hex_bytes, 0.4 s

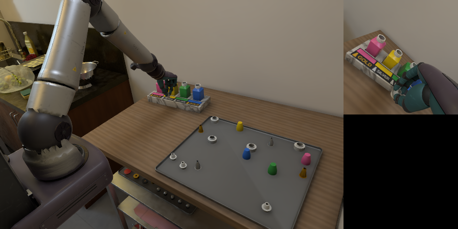R -80 515 1020, 4 100 6, 49 -7 87, 4, tips 15 37 124, 24 55 126, 6 56 125, -10 43 56, -22 42 51. Base. Camera 627, -6 53 85, 99 11 0

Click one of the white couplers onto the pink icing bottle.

AF6B5B72C7F280B74AFFF800800800800800800800800800800800800800800800800800800
